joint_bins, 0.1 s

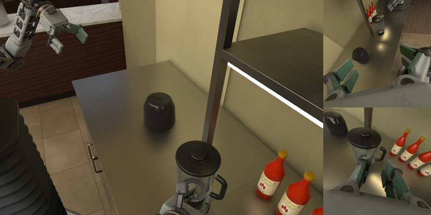R joints -12 62 21 103 -85 54 -34, 597 -490 242, 70 43 -57, 50 -87 -5, 35. L joints 25 53 7 136 -86 88 -3, 443 198 437, 40 -65 -65, -85 -53 1, 112. Torso joints 489. Camera 368 -751 808, 35 71 -61, 90 -43 0

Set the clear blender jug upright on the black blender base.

140 128 115 119 130 125 120 81 128 128 128 128 128 128 128 255 128
